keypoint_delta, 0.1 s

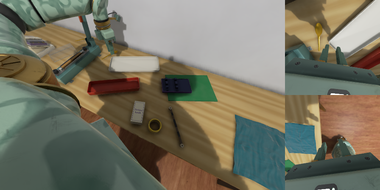R 430 246 -233, -1 100 0, -18 0 -98, 40. L -178 354 506, 0 100 -2, 57 -2 -82, 24. Base. Camera 421, 0 86 52, 100 0 0

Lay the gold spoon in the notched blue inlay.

R500500500 L463512522502499503496499498 B500500500
